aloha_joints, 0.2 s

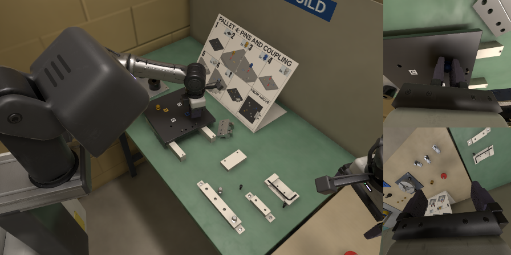R joints 107 12 -93 62 -76 99 -129, 623 -55 345, 0 0 -100, 0 100 0, 94. L joints 60 75 -71 95 82 -80 -161, 464 515 64, 0 0 -100, 1 -100 0, 15. Torso joints 376. Base. Camera 258 -192 847, 17 62 -77, 96 -27 0
[1.039, 1.311, -1.246, 1.650, 1.423, -1.393, -2.803, 0.16, 1.869, 0.215, -1.620, 1.084, -1.318, 1.720, -2.259, 1.00, 0.376, 0.000, 0.000, 0.000]

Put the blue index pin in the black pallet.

[1.040, 1.308, -1.246, 1.647, 1.423, -1.394, -2.804, 0.32, 1.870, 0.214, -1.620, 1.083, -1.319, 1.720, -2.260, 1.00, 0.376, 0.000, 0.000, 0.000]
